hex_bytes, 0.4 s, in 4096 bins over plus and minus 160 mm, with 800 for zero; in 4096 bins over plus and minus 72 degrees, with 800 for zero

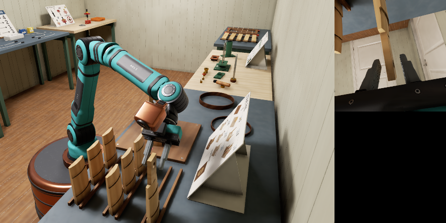R -29 481 624, -26 59 -77, 95 0 -31, 39. Base. Camera 1489, 1 45 89, 100 -2 0

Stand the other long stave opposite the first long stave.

85A8058CD800800800A5D800800800
